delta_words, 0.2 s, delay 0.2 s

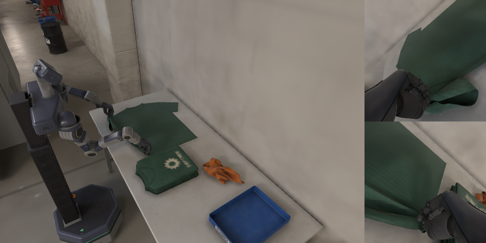R -275 1188 1285, -4 100 -2, 86 5 51, 0, tips 16 52 119, 26 52 124, 4 57 125, -12 51 122, -27 53 109. L -602 1138 1648, -2 100 -1, -86 -2 -51, 0, tips 17 -49 120, 22 -60 126, 4 -53 124, -12 -51 122, -28 -53 109. Base. Camera 1231, 0 59 81, 100 1 0

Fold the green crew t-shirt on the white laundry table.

R right 9 up 11 away 5 tipnear 1 tipleft 2t503518489i494487493m501489495r500500500l500499500 L right 30 up 31 away 18 tipnear 1 tipleft 1t503479488i498522491m501505498r500499500l500500500 B500500500
